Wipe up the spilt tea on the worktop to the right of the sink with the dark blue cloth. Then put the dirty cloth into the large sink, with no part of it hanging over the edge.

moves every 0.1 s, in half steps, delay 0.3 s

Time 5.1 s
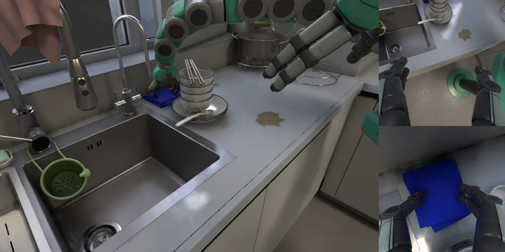C532 R476593464487591538589494545065t500459645i512541647m488540646e545511427 L550526334486582555593493535126t500575645i512426647m488426647e613449266

R502504501
hold
Rt500498501
Rt500500501i500499500m500500501
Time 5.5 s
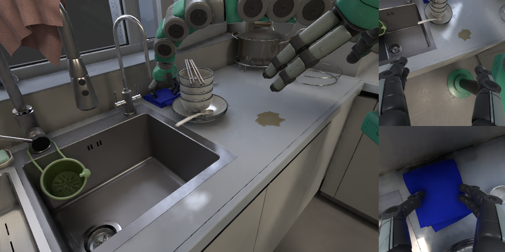C532 R476593464487591538589494545065t500459645i512541647m488541646e545511427 L550526334486582555593493535126t500575645i512426647m488426647e613449266

Rt500505500i500495500m500495500
R502506501
Rt500505500i500495500m500495500
Rt500505500i500495500m500495500
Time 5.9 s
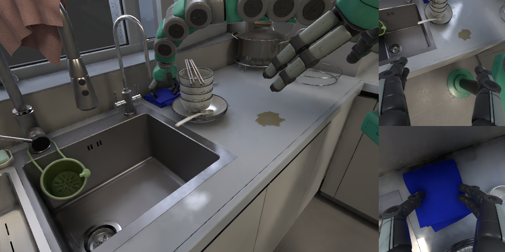C532 R476592464487591538589494545063t500459646i512540647m488540647e545511427 L550526334486582555593493535126t500575645i512426647m488426647e613449266

R500506500t500505500i500495500
Rt500505500i500495500m500495500
Rt500505500i500495500m500495500
R502506501t500505500i500494500
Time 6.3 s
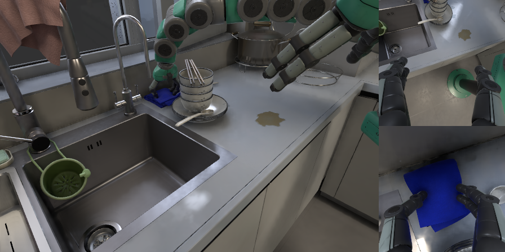C532 R476593464487591538589494545054t500464646i512534647m488536646e545511427 L550526334486582555593493535126t500575645i512426647m488426647e613449266

Rt500505500i500494500m500495500
Rt500505500i500494500m500495500
Rt500505500i500494500
R502508501t500505500i500494500m500495500
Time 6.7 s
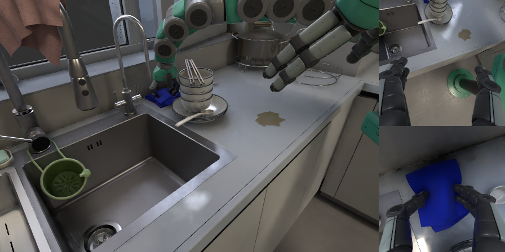C532 R476593464487591538589494545047t500468646i512529647m488534646e545511427 L550526334486582555593493535126t500575645i512426647m488426647e613449266

Rt500505500i500494500m500495500
R503506499t500505500i500494500
Rt500505500i500494499m500495500
R500506500t500505500i500493499
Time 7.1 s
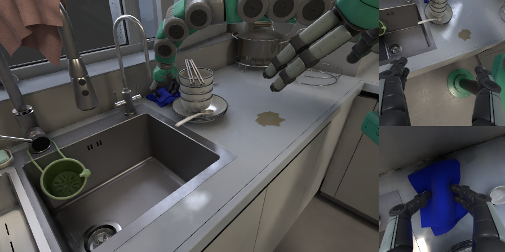C532 R476593464487591538589494545036t500473646i512522647m488531646e545511427 L550526334486582555593493535126t500575645i512426647m488426647e613449266

Rt500505500i500494499m500495500
R500508500t500506500i500494500
Rt500506500i500494500m500496501
Rt500506499i500494499m500496500
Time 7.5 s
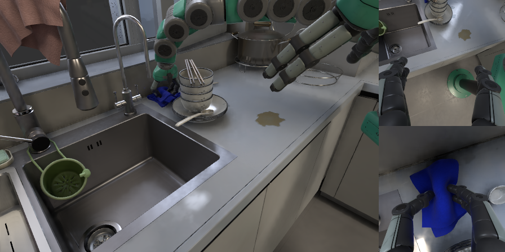C532 R476593464487591538589494545028t500477646i512517647m488528646e545511427 L550526334486582555593493535126t500575645i512426647m488426647e613449266

R502506501t500504499i500493499m500495500
Rt500501499i500492499m500495500
Rm500495500
Ri500497498m500495500
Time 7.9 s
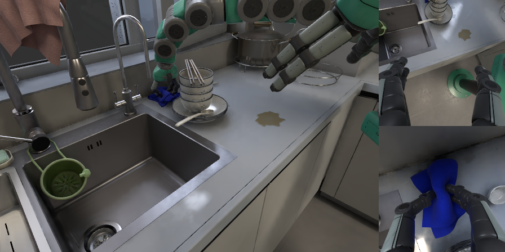C532 R476593464487591538589494545022t500481646i512514648m488525646e545511427 L550526334486582555593493535126t500575645i512426647m488426647e613449266

Rm500495500
Rt500501500i500498499m500495500
Ri500498499m500495500
Rm500495500
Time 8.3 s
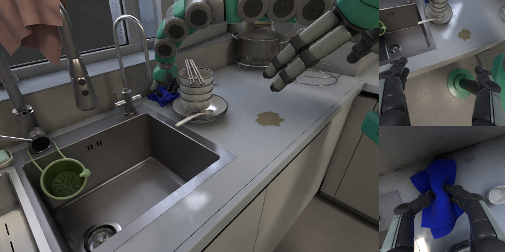C532 R476593464487591538589494545021t500479646i512513647m488522647e545511427 L550526334486582555593493535126t500575645i512426647m488426647e613449266

Rt500506498i500494498m500496499
Rt500515495i500487495m500490497
Rt500522490i500481492m500484494
R501508498t500522490i500481491m500484494
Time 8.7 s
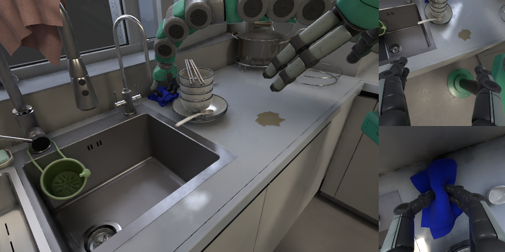C532 R476593464487591538589494545020t500480646i512513647m488520647e545511427 L550526334486582555593493535126t500575645i512426647m488426647e613449266

Rm500486495
Ri500482492
R500506500
hold
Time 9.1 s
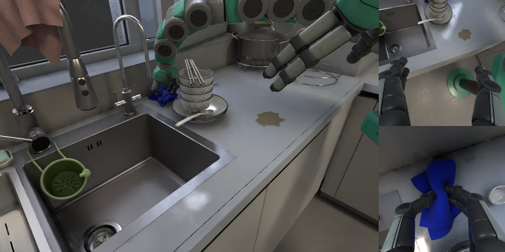C532 R476593464487591538589494545012t500484644i512510646m488515645e545511427 L550526334486582555593493535126t500575645i512426647m488426647e613449266

hold
R503492499497500501500
R503478499494500498500
R499460497491498499500
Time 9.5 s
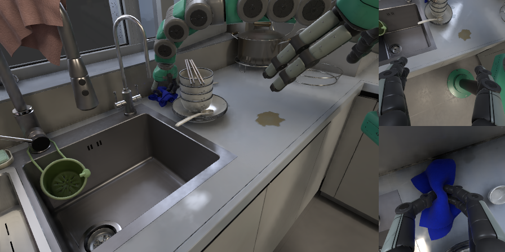C532 R476593464487591538589494545012t500484644i512510646m488515645e545511427 L550526334486582555593493535126t500575645i512426647m488426647e613449266

R497446493488496499500
R495438489489496502500
R493436486491496503500t500520491
R489434483493496503500
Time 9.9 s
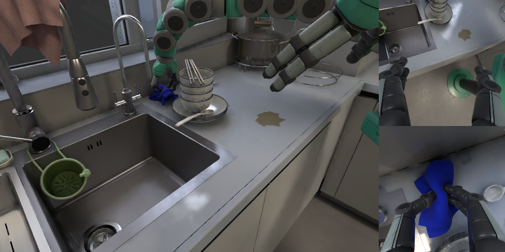C532 R476586463487594533588496547011t500484644i512510646m488514645e546506429 L550526334486582555593492535126t500575645i512426647m488426647e613449266

R489432481495496504500
R493430478495498504500e510472499
R499424480497496505500e515466496
R507420483499496504500e521454490
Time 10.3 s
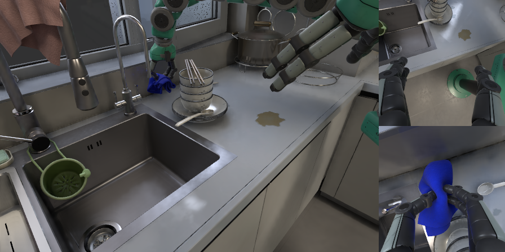C532 R474572460484595528587501549011t500484644i512510646m488514645e547500429 L550526334486582555593492535126t500575645i512426647m488426647e613449266

R517420482501496503500e528442483
R533422486502494501500e538432480
R548428489503492499500e547426476
R565436493505492496500e559422470
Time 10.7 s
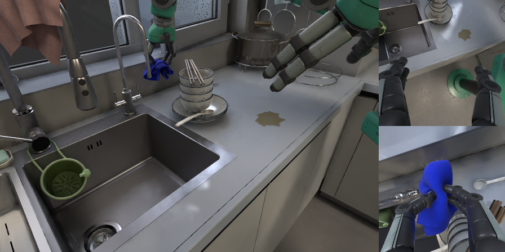C532 R476556456480594526586504551011t500484645i512510646m488514645e552490426 L550526333486582555593492535126t500575645i512426647m488426647e613449266

R575450495504492493500e559426465
R587464496503492492500
R594480493501490491500
R598494491501488488500
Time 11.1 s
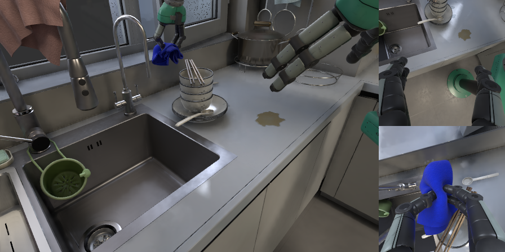C532 R488543454480594528583501556011t500484645i512510646m488514644e564474420 L550526334486582555593492535126t500575645i512426647m488426647e613449266

R603508490502488487500
R602518489501488488500
R600524487499490487500
R593532487496490488500i500482492
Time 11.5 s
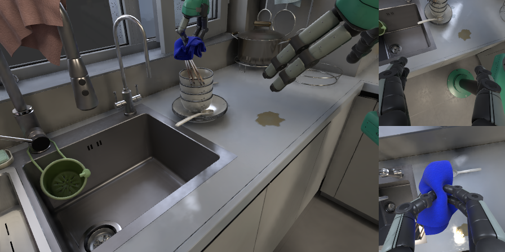C532 R506541453482594528579497561011t500484645i512510646m488514644e574464412 L550526334486582555593492535126t500575645i512426647m488426647e613449266

R591538486496488488500
R592544485496486488500
R592548482497486486500
R587556481494486487500
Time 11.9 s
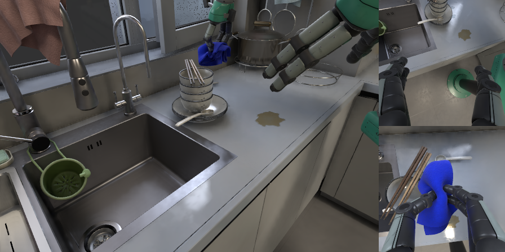C532 R529548451487596525573492568011t500484645i512510646m488514645e589457404 L550526334486582555593492535126t500575645i512426647m488426647e613449266

R587560479494486487500
R585564477492484487500
R583566476491482489500
R580568477488482489500
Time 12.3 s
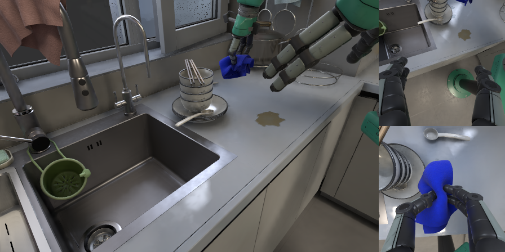C532 R546557447492597522566489574011t500484644i512510646m488514645e595456402 L550526334486582555593492535126t500575645i512426647m488426647e613449266

R578570477488482492500
R575574478487484494500
R568576478487484498500
R559574480487484498500
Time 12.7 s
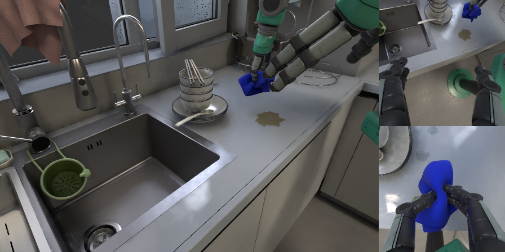C532 R563571442496599514556490582011t500484644i512510646m488513644e602458405 L550526334486582556593492535126t500575645i512426647m488426647e613449266

R547564483490486501500m500489496
R532548488493490500500
R517530492494494501500
R509516497497496501500
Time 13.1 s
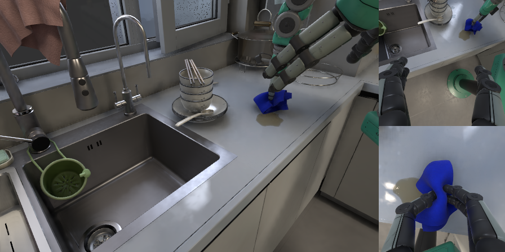C532 R577589437496600505545498589010t500484645i512510646m488513644e606464417 L550526334486582556593492535126t500575645i512426647m488426647e613449266

R506506499
hold
hold
hold
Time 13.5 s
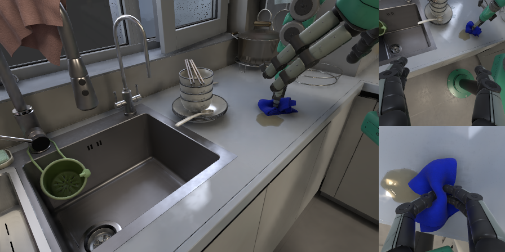C532 R580593436495600503543500590010t500484645i512510646m488513644e606466420 L550526334486582555593492535126t500575645i512426647m488426647e613449266

R496504495500498500500
R485504483501498503500
R471504471503500507500
R460506459503500509500
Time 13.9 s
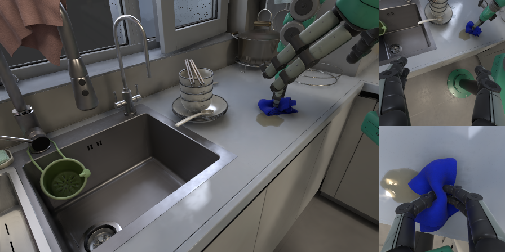C532 R579593436495600503542500591010t500484645i512510646m488513644e606466420 L550526334486582555593493535126t500575645i512426647m488426647e613449266

R452504453505500511500
R448504451506498513500
R447504450506498513500
R450504449504500512500
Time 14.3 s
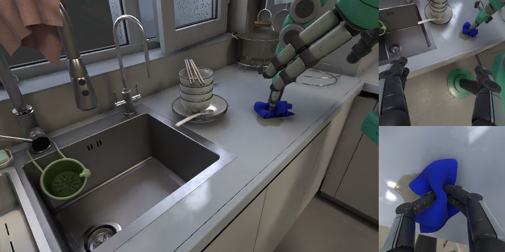C532 R572593429490599505542500591010t500484645i512510646m488513644e603467412 L550526334486582555593493535126t500575645i512426647m488426647e613449266

R448502451504500512500
R448504451504498512500
R462504448
R486504445499500502500
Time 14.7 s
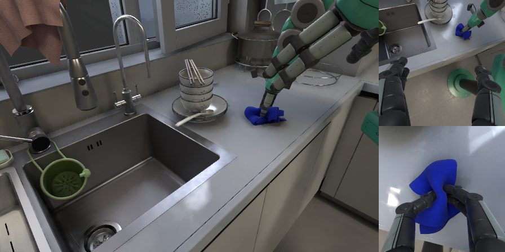C532 R561593419481598509542499591010t500484645i512510646m488513644e599468401 L550526334486582555593493535126t500575645i512426647m488426647e613449266

R513506458496500495500
R538508490493500488500
R553510518493500486500
R555508537493500486500
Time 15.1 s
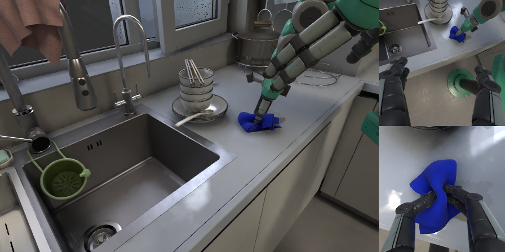C532 R558593409480597510542500591010t500484645i512510646m488513644e598469391 L550526334486582555593493535126t500575645i512426647m488426647e613449266

R554508546493500486500
R552508549493500486500
R553508550493500486500t500521490
R550508551494500487500
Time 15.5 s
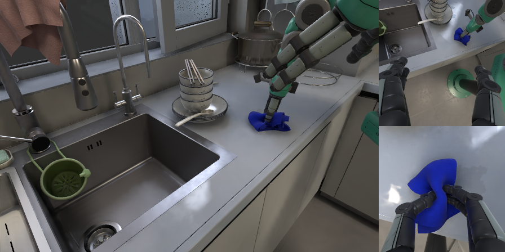C532 R568594415489599505542500591010t500484645i512509646m488512644e601467400 L550526333486582556593492535126t500575645i512426647m488426647e613449266

R553508543496500485500
R557506531493498481500
R548504503493498481500
R526504472496500488500
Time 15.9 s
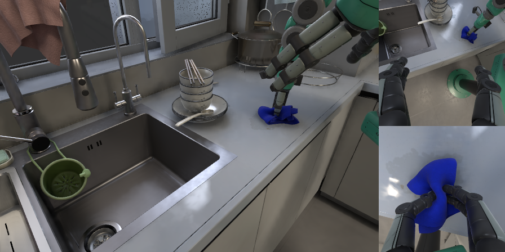C532 R577594424496600501542501591010t500484645i512509646m488512644e603467410 L550526334486582556593492535126t500575645i512426647m488426647e613449266

R499504451501500496500
R473504446504500505500
R455506448505500511500
R450506449506500513500
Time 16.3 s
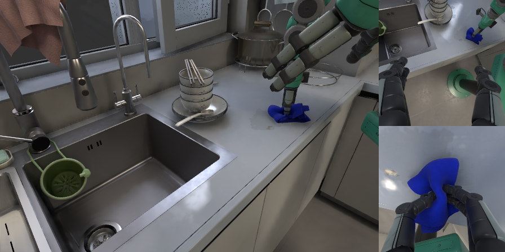C532 R584593421505600498542500591010t500484644i512509646m488513644e604466409 L550526334486582555593493535126t500575645i512426647m488426647e613449266

R447504450506500516500
R447504450505500518500
R448504448505500518500m500489496
R446504447506500516500
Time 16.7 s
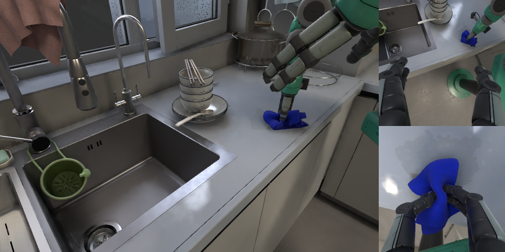C532 R575594411496600503542499591010t500485644i512509646m488513644e602467397 L550526334486582555593493535126t500575645i512426647m488426647e613449266

R447504450506500516500
R448504451506500516500
R455502456506500516500
R462502463504498512500
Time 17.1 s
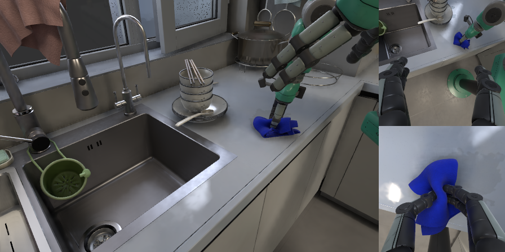C532 R564593401485599508542499591010t500485644i512510646m488513644e601468385 L550526334486582555593493535126t500575645i512426647m488426647e613449266

R475504476502500508500
R488504489
hold
R498504499499500502500
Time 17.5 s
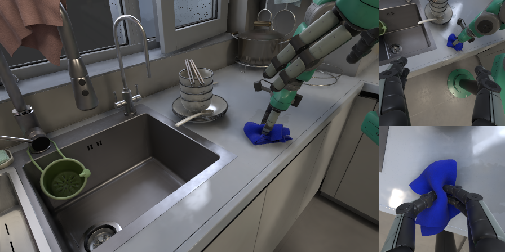C532 R557593394478597511541499591010t500485644i512510646m488513644e601470377 L550526334486582555593493535126t500575645i512426647m488426647e613449266

hold
R495496497499498502500
R490482493502496501500
R477466484503494502500
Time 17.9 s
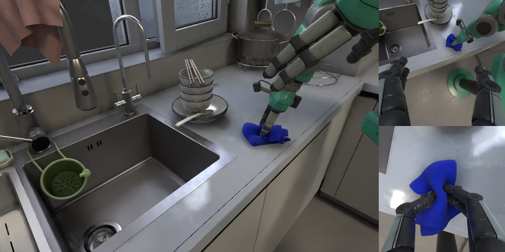C532 R557593393477597511542500591010t500484644i512510646m488513644e600470375 L550526334486582555593493535126t500575645i512426647m488426647e613449266

R457450474503492502500
R438448463502488504500
R421456452501486506500
R415472448501486506500
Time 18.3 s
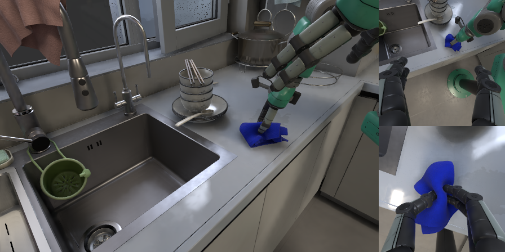C532 R552587390476596512538498592010t500484644i512510646m488513644e603467371 L550526334486582555593493535126t500575645i512426647m488426647e613449266

R410482444499486504500
R406492447498486503500
R405500448498486503500
R401508453495488504500
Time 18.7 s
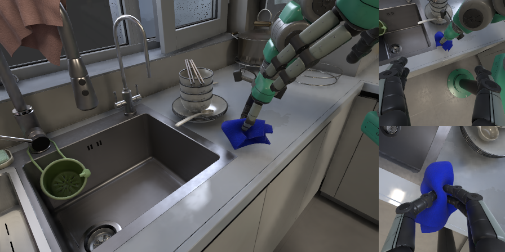C532 R535580379472596511530498595010t500484644i512510646m488513644e597468363 L550526334486582555593493535126t500575645i512426647m488426647e613449266

R401510458495488504500
R403514469496490502500
R400514477495490504500
R402522488496492502500
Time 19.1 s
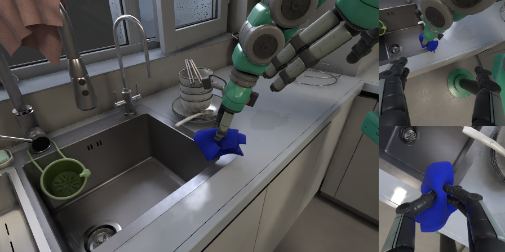C532 R517580370472596507523499597010t500484644i512510646m488513644e587472361 L550526334486582555593493535126t500575645i512426647m488426647e613449266

R402528499498492503500
R405540506498492506500
R413550512
R422562513497496508500i500482492
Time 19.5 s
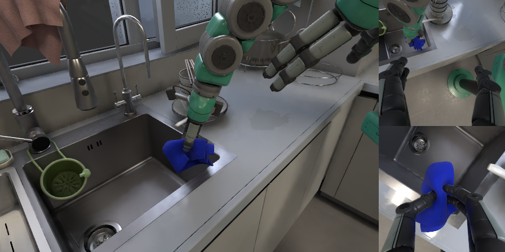C532 R495585365472596505516500599010t500484644i512510646m488513644e568484364 L550526334486582555593493535126t500575645i512426647m488426647e613449266

R430576511499496509500
R438586507501496510500
R448598506499498509500
R453598505499498509500
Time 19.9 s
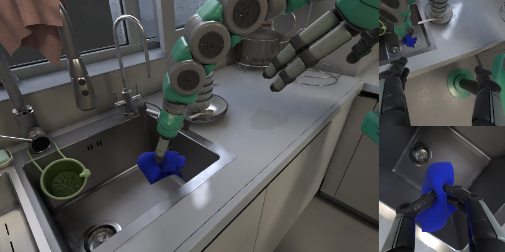C532 R478597367468595504514501599010t500484644i512509646m488513644e554499371 L550526334486582555593493535126t500575645i512426647m488426647e613449266

R458602505501496510500
R461604505501496510500
R463602504501496510500
R472598506
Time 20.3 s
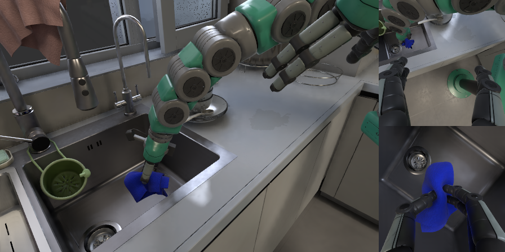C532 R468618368465593504512500599010t500484644i512510646m488513644e545518376 L550526334486582555593493535126t500575645i512426647m488426647e613449266

R478586504500498507500
R482564502500498507500
R487540501
R494522501
